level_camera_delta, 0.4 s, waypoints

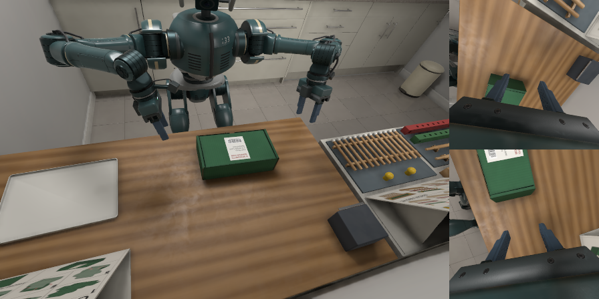R -140 509 481, 30 95 -12, 19 -18 -96, 60. L 353 509 604, 5 97 -25, 40 -25 -88, 60. Base. Camera 712, 8 77 63, 99 -10 0

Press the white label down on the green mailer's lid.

done
